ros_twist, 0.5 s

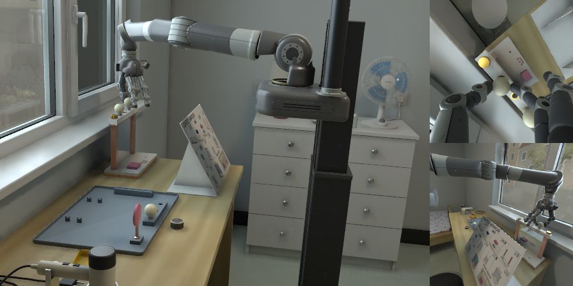R 724 -345 281, 0 -1 -100, -76 65 -1, 34, tips 0 -29 175, 30 94 177, 0 27 178, -30 94 176. Base. Camera 86 1724 653, 12 -96 -25, -99 -14 5

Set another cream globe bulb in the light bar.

twist: {linear: {x: 0.000, y: 0.001, z: 0.000}, angular: {x: 0.00, y: 0.00, z: -0.56}}
gripper: {position: 0.019}
thumb: {thumb_x: 0.000, thumb_y: 0.000, thumb_z: 0.000}
index: {index_x: 0.000, index_y: 0.000, index_z: 0.000}
middle: {middle_x: 0.000, middle_y: 0.000, middle_z: 0.000}
ring: {ring_x: 0.000, ring_y: 0.000, ring_z: 0.000}
cmd_vel: {linear: {x: 0.000, y: 0.000}, angular: {z: 0.000}}
